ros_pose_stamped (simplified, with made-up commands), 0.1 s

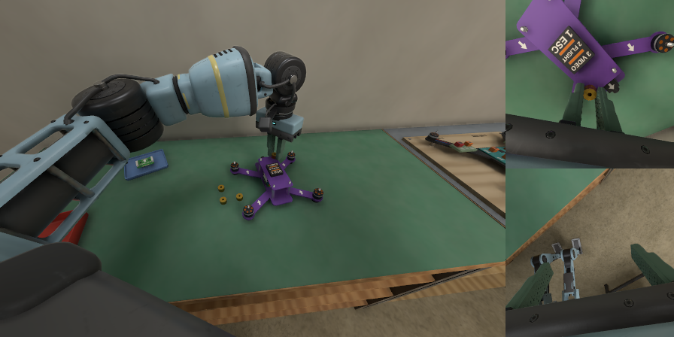R 365 -339 206, 0 0 -100, 0 -100 0, 110. L 603 91 76, -1 -1 -100, 36 93 -1, 17. Base. Head 19 44. Camera 217 27 382, 68 24 -69, 33 -95 0
right_pose: {position: {x: 0.3654, y: -0.3390, z: 0.2057}, orientation: {x: 1.000, y: 0.000, z: 0.000, w: 0.000}}
right_gripper: {position: 0.1100}
left_pose: {position: {x: 0.6031, y: 0.0913, z: 0.0758}, orientation: {x: -0.185, y: -0.983, z: 0.004, w: 0.002}}
left_gripper: {position: 0.0174}
base: {forward: 0.0000, left: 0.0000, turn_left: 0.000}
head: {pan: 0.332, tilt: 0.761}

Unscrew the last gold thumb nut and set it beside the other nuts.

right_pose: {position: {x: 0.3654, y: -0.3390, z: 0.2058}, orientation: {x: 1.000, y: 0.000, z: 0.000, w: 0.000}}
left_pose: {position: {x: 0.6031, y: 0.0915, z: 0.0757}, orientation: {x: 0.073, y: -0.997, z: 0.005, w: 0.001}}
left_gripper: {position: 0.0126}
base: {forward: -0.0001, left: 0.0000, turn_left: 0.000}
